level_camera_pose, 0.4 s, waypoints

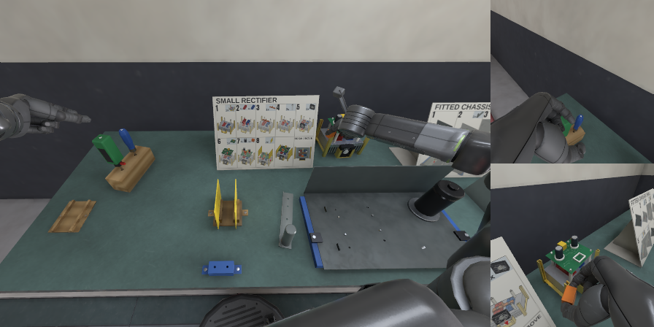R 335 451 593, -27 82 50, 89 1 46, 12, tips 15 28 124, 15 66 125, 7 45 63, -10 42 56, -22 42 51. L -391 250 385, 37 64 67, 87 0 -49, 21, tips 15 -22 124, 15 -73 126, 6 -44 74, -10 -41 66, -22 -39 60. Base. Head -16 47. Camera 632, 0 73 68, 100 0 0
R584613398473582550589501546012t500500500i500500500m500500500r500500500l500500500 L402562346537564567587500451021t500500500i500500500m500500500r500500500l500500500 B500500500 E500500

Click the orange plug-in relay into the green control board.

R605613411488582556598500521000t502519494i503482494r500499501l501499500 L402563346537564567587500451022t499501500 B500499500
